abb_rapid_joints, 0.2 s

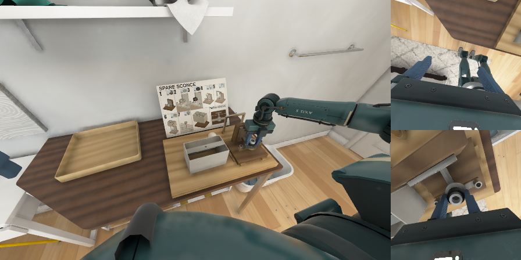R joints 82 74 -98 100 -95 76 -138, 421 -409 113, 0 0 -100, -26 -97 0, 39. L joints 114 72 -79 125 -63 112 -121, 311 293 379, 0 0 -100, 0 -100 0, 110. Torso joints 459. Base. Camera 108 -25 573, 70 -23 -68, -31 -95 0
T_ROB_R: MoveAbsJ [82.3,73.9,-97.7,99.8,-94.9,75.6,-138.2], vmax, fine, tool0;
T_ROB_R: g_MoveTo 38.8;
T_ROB_L: MoveAbsJ [114.0,71.9,-79.4,124.6,-63.4,112.3,-121.2], vmax, fine, tool0;
T_ROB_L: g_MoveTo 110.0;
Set_torso [459.3];
Set_base [0.0,0.0,0.0];

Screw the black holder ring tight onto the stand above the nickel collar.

T_ROB_R: MoveAbsJ [80.9,74.0,-96.3,99.9,-95.4,75.7,-110.3], vmax, fine, tool0;
T_ROB_R: g_MoveTo 28.8;
T_ROB_L: MoveAbsJ [114.0,71.8,-79.4,124.5,-63.4,112.3,-121.2], vmax, fine, tool0;
Set_base [-0.2,0.1,0.0];
